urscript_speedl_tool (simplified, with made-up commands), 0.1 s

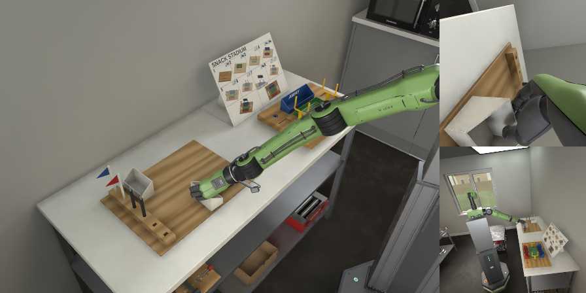R -70 992 910, -47 71 53, -74 0 -67, 16, tips 15 31 124, 21 63 125, 4 62 125, -12 63 121. Base. Camera 1917, 0 65 76, 100 0 0

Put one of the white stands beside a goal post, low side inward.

speedl(in_tool([0.000, 0.000, 0.000, 0.00, 0.00, 0.00]), a=5)
rq_move(236)
set_thumb([0.000, 0.025, 0.000])
set_index([0.000, -0.025, 0.000])
set_middle([0.000, -0.026, 0.000])
set_ring([0.000, -0.020, 0.000])
set_base([0.000, 0.000, 0.00])
